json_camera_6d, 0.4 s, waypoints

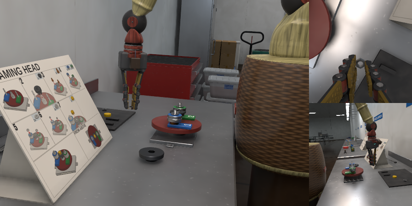R -84 0 1166, -6 97 23, -96 1 -29, 16. Camera 373, 5 -97 -23
{"arm": {"position": [-0.084, 0.000, 1.166], "rotation": [0.279, 0.243, -0.929, -0.958, 0.006, -0.286], "gripper": 0.016}}

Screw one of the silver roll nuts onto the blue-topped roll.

{"arm": {"position": [0.000, -0.018, 1.108], "rotation": [0.692, 0.204, -0.693, -0.720, 0.123, -0.683], "gripper": 0.007}}
